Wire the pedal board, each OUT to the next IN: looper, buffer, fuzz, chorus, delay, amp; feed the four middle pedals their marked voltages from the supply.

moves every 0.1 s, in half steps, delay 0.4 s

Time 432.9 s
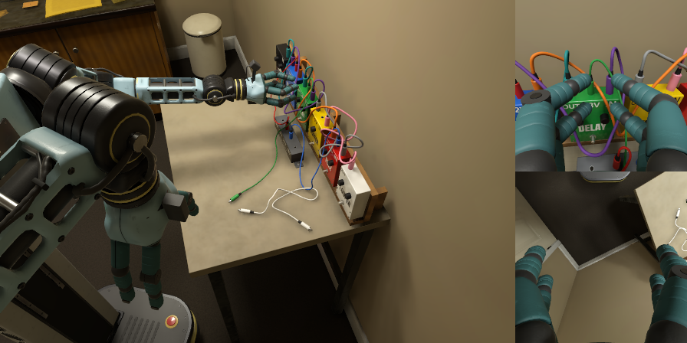C551 R464611308500600500522500597112t519434631i519566631m481566631r481434631e420570247 L514678467597521514515499401020t519518632i519482631m481482632r481518632e386652441

L457506437494492552500
L457508435494486552500
L459510433492482549500
L459512433490478549500
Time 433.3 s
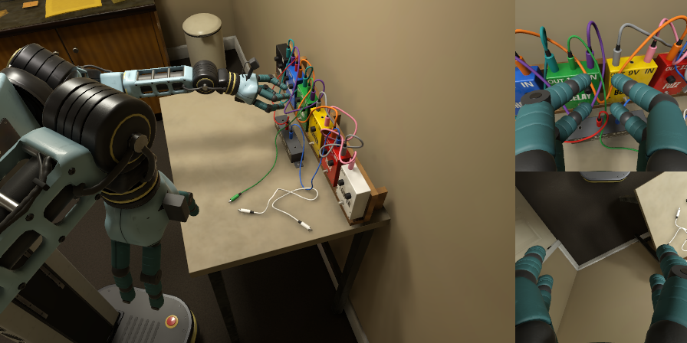C551 R464611308500600500522500597112t519434631i519566631m481566631r481434631e420570247 L506679458588548509510499401020t519518632i519482631m481481632r481518632e382652441

L459514431489476547500
L460518429489472545500
L460520425487470545500
L458524423487470543500
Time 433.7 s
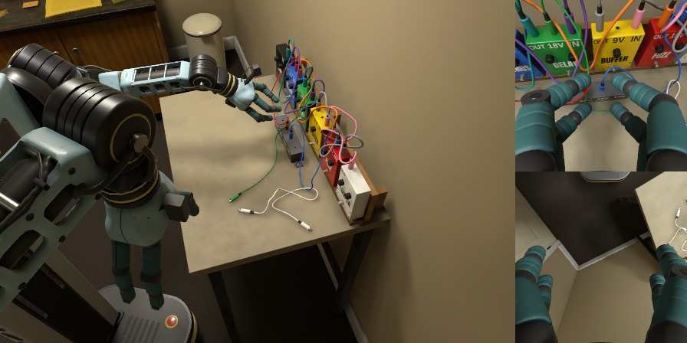C551 R464611308500600500522500597112t519434631i519566631m481566631r481434631e420570247 L499681447570570512517500402020t519518632i519482631m481481632r481518632e385652442

L457528419485468541500
L457534413483468540500e561506493
L456542409482466538500e560494503
L454550404480466538500e561480511
